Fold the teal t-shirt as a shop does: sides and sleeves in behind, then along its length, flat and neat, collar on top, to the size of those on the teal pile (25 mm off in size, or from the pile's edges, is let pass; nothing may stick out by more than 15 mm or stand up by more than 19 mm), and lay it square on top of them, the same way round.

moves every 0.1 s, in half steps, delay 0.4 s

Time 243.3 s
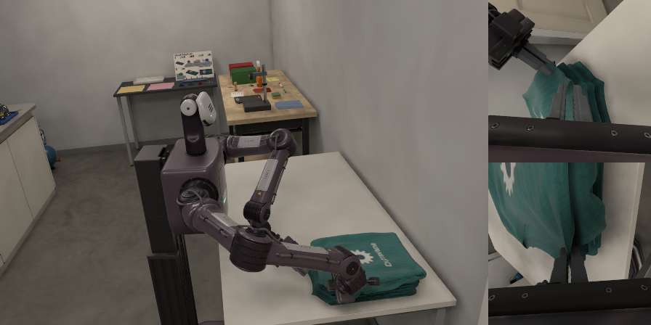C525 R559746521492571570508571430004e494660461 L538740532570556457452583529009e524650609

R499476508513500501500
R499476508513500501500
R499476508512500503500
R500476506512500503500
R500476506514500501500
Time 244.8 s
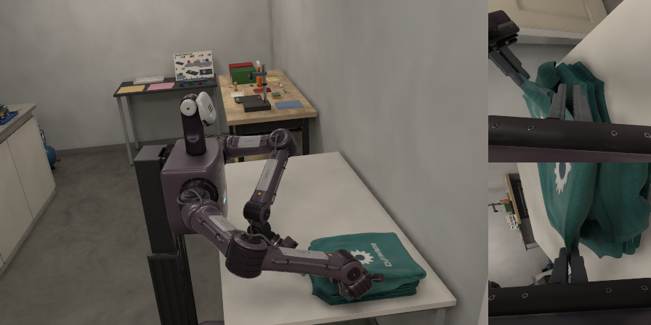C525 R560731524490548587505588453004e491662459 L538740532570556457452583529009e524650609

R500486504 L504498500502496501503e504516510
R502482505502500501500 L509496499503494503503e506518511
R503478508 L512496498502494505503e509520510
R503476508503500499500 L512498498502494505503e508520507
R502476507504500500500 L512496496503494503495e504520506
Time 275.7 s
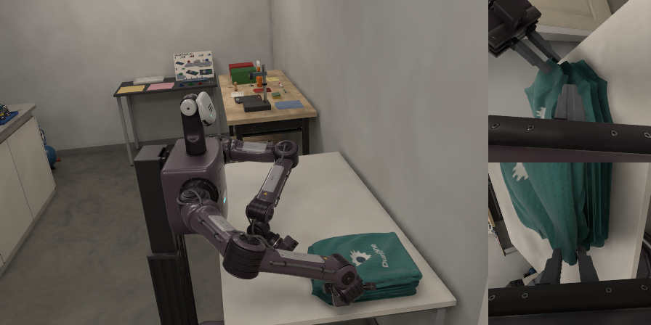C525 R555743520491562578506579439022e490662459 L538739532572556459451583527000e528666617

R499498480
R499496480
R501494481
R505492483
R505492483
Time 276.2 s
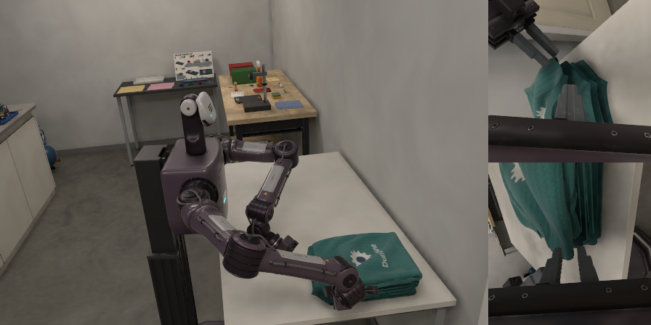C525 R556743516491562578506579439022e490662459 L538739532572556459451583527000e528666617

R502492484
R501492487
R501494492
R500496496
R498496499
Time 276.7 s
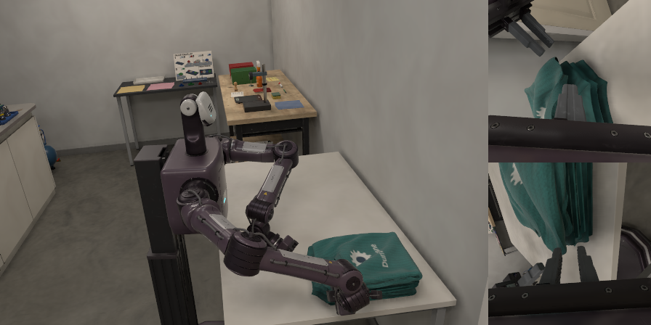C525 R557742510491562578506579439022e491660459 L538739532572556459451583527000e528666617

hold
hold
hold
R503488503497506501500 L502490507501498503500
R507476503495514502497 L506482513502494505500
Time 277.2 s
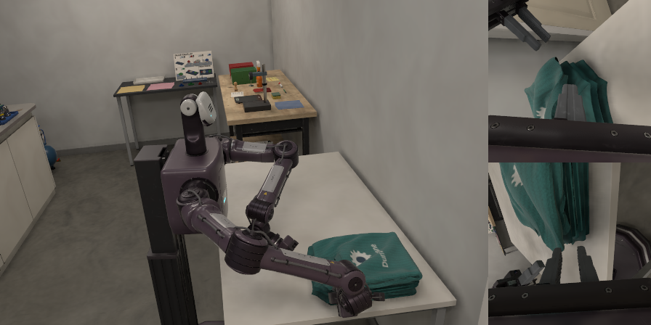C525 R558741507491562578506579439022e491660460 L538739532572556459451583527000e528666617

R508470501492522503500 L506478517502492507500
R510468502491528505500 L505478519503490510500
R512466503491530505500 L506476517502488512500e500494504
R513464501493528508497 L508474518502486512500e500474496
R513464501493528508500 L510472519502488512500e499452497
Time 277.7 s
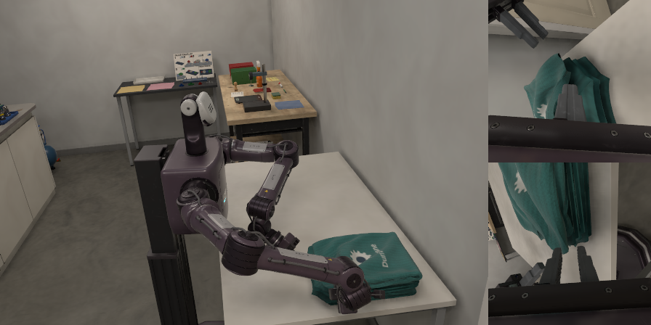C525 R559738507495564577501577436022e489659458 L539737534572558462448581527000e528666618

R512464503491530507500 L508472518502488512500e497450497
R512464503491530507500e480492492 L509472521502488512500e497454501
R512462503491528505496 L509472521502488512500e496454505
R514464503491528505500 L513474522502488512500e493450506
R515468506491530507500 L516474524503488510500e492450510
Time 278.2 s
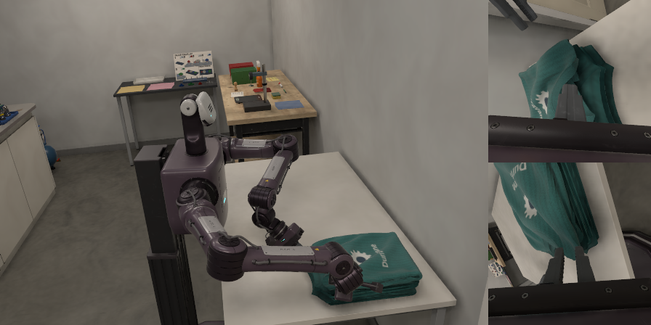C525 R563729507512570571478571433016e480659454 L542730538569566471437575522000e528660619

R516470509491530507500 L522472526503488510500e492456514
R515472512491528507500 L526472526502488512500e493458519
R516474515491528505500 L528470526502488512500e490456520
R516474515491530505497 L531470530504488512500e487456521
R515474517491530507500 L531472530502490512500e487460521
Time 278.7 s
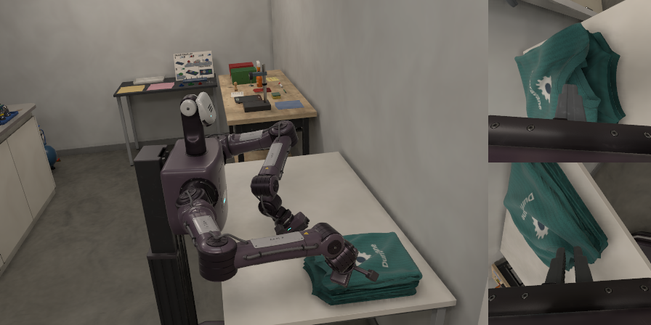C525 R567720507526577559455563437012e474657452 L546723544564574480428567516000e527646621

R515474517491528507500 L533470530502490512500e486462518
R515474517491528507500 L533470530502488512500e484464513
R515474517491530507497 L534470529502488512500e484468509
R515474517491530507500 L534470529502488512500e488476508
R515476517491528505500 L532470528502488512500e489478506
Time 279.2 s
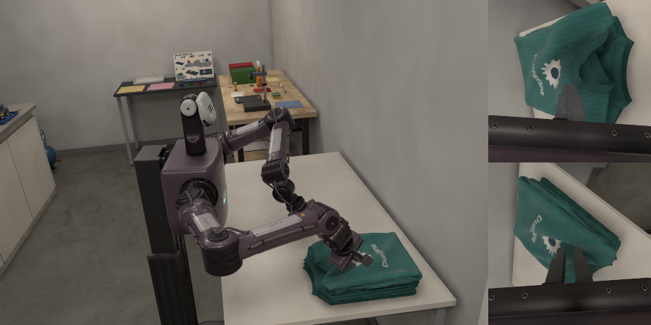C525 R572713511535583544435555448012e477654453 L555716551557581488419558509000e524634627

R515476517490528504500 L531472530503488510500e487476501
R513474516489530506495 L531472530503488510500e484476496
R511474515491530507500 L529472529502488512500e489484496
R512478513491528507500 L528474526502490512500e496494494
R510480513493524506500e536466538 L527476524503490510500e492490488
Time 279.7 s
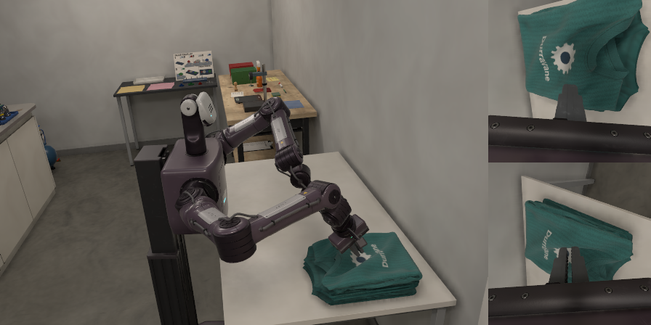C525 R577707515539588526419547464005e485649458 L565708559549587496413549500000e520625630

R508482512494522504500e526462536 L522478521502492507500e489486485
R505484509494516504500e521466534 L517480517500494504500e492490488
R503484510495512502500e519474529 L514484514500496504500
R502490507497506501500e512488518 L507490509
Re506496507 L502498505500498500500
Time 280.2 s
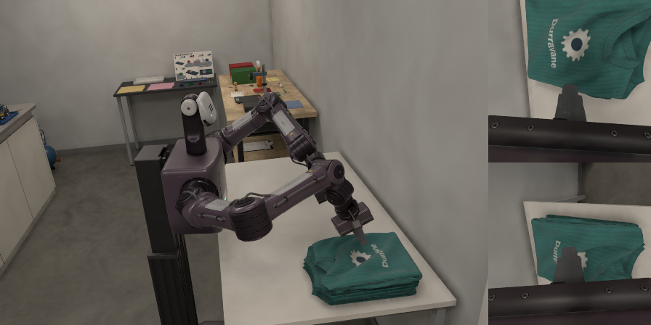C525 R581701518538592509409539483000e495640466 L574701565540592503409540492000e516620630

hold
hold
hold
hold
R490512504500496500500e497502497 L488512502501504498500
